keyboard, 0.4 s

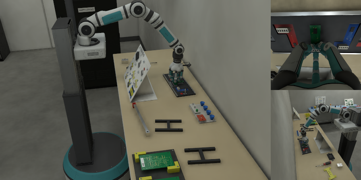R 255 934 1759, -7 100 1, -69 -4 -72, 15, tips 0 -12 146, 11 -4 146, 13 17 146, -8 11 147, -22 -8 146. Base. Camera 977, -2 50 87, 100 5 0

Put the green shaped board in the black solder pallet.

> d1 f9 i2 j2 x15
